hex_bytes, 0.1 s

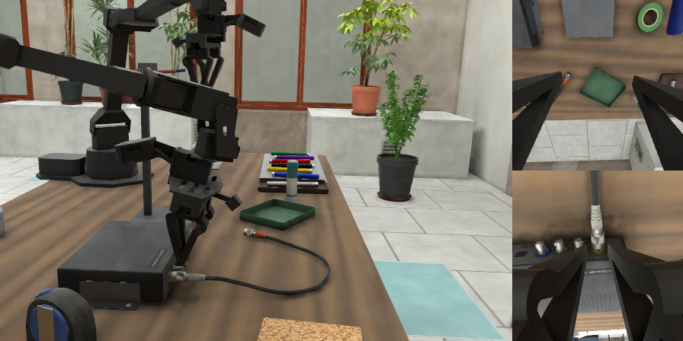R -95 252 617, -24 97 -1, -5 -2 -100, 19. L -97 53 943, 0 100 2, 12 -2 99, 66. Camera 313, 0 22 98, 100 -2 0

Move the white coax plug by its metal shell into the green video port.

80C80683181B7E580CB7C800800800800800800000
